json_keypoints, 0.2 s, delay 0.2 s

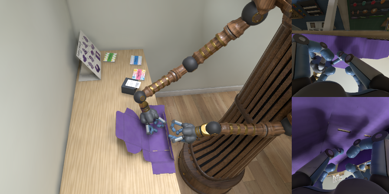R 616 -9 15, -36 39 -85, -79 35 50, 12, tips 0 3 176, 35 0 132, 0 35 132, -34 0 132. L 538 76 61, 75 -27 -60, -27 71 -65, 11, tips 0 -4 177, 35 0 132, 0 -34 132, -34 0 132. Base. Camera 846 663 1107, -14 -67 -73, -99 16 5
{"right": {"points": [659.2, -56.1, 116.2, 628.3, -14.8, 6.6, 602.7, -3.4, 22.9], "thumb": [0.0, 2.5, 175.6], "index": [34.6, 0.2, 132.0], "middle": [0.2, 34.5, 132.4], "ring": [-34.1, 0.1, 132.3]}, "left": {"points": [447.8, 108.7, 133.0, 533.6, 86.9, 50.5, 541.9, 64.8, 70.8], "thumb": [0.0, -3.7, 176.9], "index": [34.5, -0.3, 132.4], "middle": [-0.1, -34.4, 132.0], "ring": [-34.4, -0.2, 132.2]}, "base": [0.0, 0.0, 0.000]}

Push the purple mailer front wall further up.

{"right": {"points": [655.8, -56.4, 109.0, 637.2, -21.2, -8.4, 588.2, 0.6, 22.2], "thumb": [0.0, -26.5, 188.5], "index": [34.7, 0.2, 131.9], "middle": [0.2, 34.2, 132.5], "ring": [-34.2, 0.1, 132.2]}, "left": {"points": [391.2, 110.3, 120.6, 475.9, 91.1, 35.6, 486.2, 63.9, 60.7], "thumb": [0.0, 2.4, 179.9], "index": [34.6, -0.4, 132.3], "middle": [-0.1, -34.5, 132.3], "ring": [-34.8, -0.2, 132.0]}, "base": [-0.1, 0.0, 0.000]}
